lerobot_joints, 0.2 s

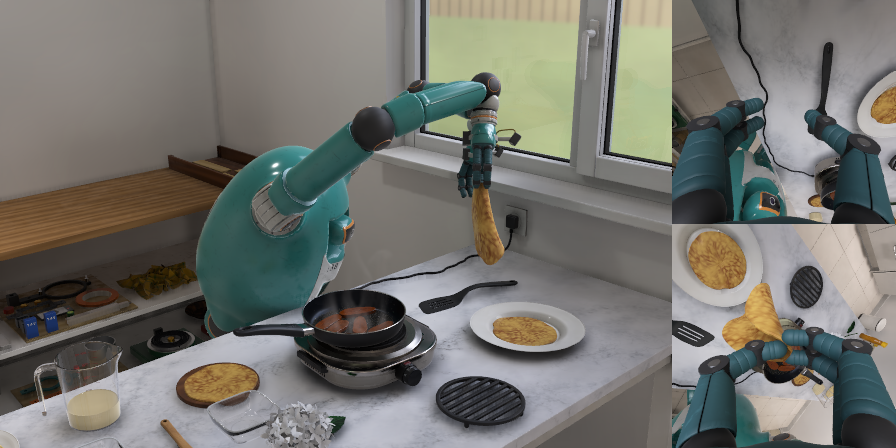R joints 154 46 -103 68 -71 114 -54, 549 -168 1153, 6 -44 -90, 13 -89 44, 0, tips 0 -6 128, 12 6 129, -12 7 129. L joints 147 79 -104 104 -58 88 1, 470 225 1019, -5 -5 -100, 66 -75 0, 45, tips 0 32 145, 12 -30 146, -12 -30 146. Torso joints 387. Base. Camera 796 -1879 1662, -31 89 -32, 95 32 -3
{"right_j1.pos": 154.3, "right_j2.pos": 45.8, "right_j3.pos": -102.7, "right_j4.pos": 67.7, "right_j5.pos": -70.8, "right_j6.pos": 114.2, "right_j7.pos": -53.7, "right_grip.pos": 0, "right_thumb_x.pos": 0.0, "right_thumb_y.pos": -5.7, "right_thumb_z.pos": 127.6, "right_index_x.pos": 11.5, "right_index_y.pos": 6.1, "right_index_z.pos": 129.4, "right_middle_x.pos": -11.5, "right_middle_y.pos": 6.8, "right_middle_z.pos": 129.4, "left_j1.pos": 146.6, "left_j2.pos": 79.2, "left_j3.pos": -104.3, "left_j4.pos": 104.4, "left_j5.pos": -58.4, "left_j6.pos": 87.6, "left_j7.pos": 1.4, "left_grip.pos": 36, "left_thumb_x.pos": 0.0, "left_thumb_y.pos": 31.8, "left_thumb_z.pos": 145.3, "left_index_x.pos": 11.5, "left_index_y.pos": -30.3, "left_index_z.pos": 146.4, "left_middle_x.pos": -11.5, "left_middle_y.pos": -30.4, "left_middle_z.pos": 146.3, "t1.pos": 387.4, "forward.pos": 0.0, "left.pos": 0.0, "turn_left.pos": 0.0}

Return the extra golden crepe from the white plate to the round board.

{"right_j1.pos": 154.3, "right_j2.pos": 45.9, "right_j3.pos": -102.7, "right_j4.pos": 67.8, "right_j5.pos": -70.8, "right_j6.pos": 114.2, "right_j7.pos": -53.7, "right_grip.pos": 0, "right_thumb_x.pos": 0.0, "right_thumb_y.pos": -3.1, "right_thumb_z.pos": 126.1, "right_index_x.pos": 11.5, "right_index_y.pos": 5.0, "right_index_z.pos": 128.5, "right_middle_x.pos": -11.5, "right_middle_y.pos": 4.1, "right_middle_z.pos": 128.1, "left_j1.pos": 146.6, "left_j2.pos": 79.1, "left_j3.pos": -104.3, "left_j4.pos": 104.5, "left_j5.pos": -58.4, "left_j6.pos": 87.6, "left_j7.pos": 1.4, "left_grip.pos": 36, "left_thumb_x.pos": 0.0, "left_thumb_y.pos": 31.5, "left_thumb_z.pos": 145.3, "left_index_x.pos": 11.5, "left_index_y.pos": -30.1, "left_index_z.pos": 146.8, "left_middle_x.pos": -11.5, "left_middle_y.pos": -29.8, "left_middle_z.pos": 146.2, "t1.pos": 387.5, "forward.pos": -3.5, "left.pos": -2.5, "turn_left.pos": -3.8}
